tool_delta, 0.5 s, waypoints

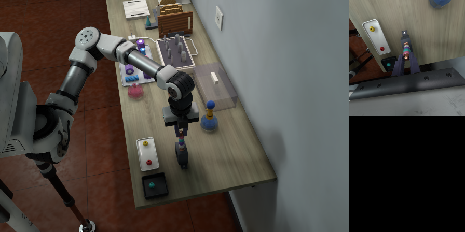R 1 859 667, 0 100 1, 98 0 18, 15. Camera 1020, -2 76 65, 100 3 0

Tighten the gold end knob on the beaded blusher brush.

R500500501499500582495
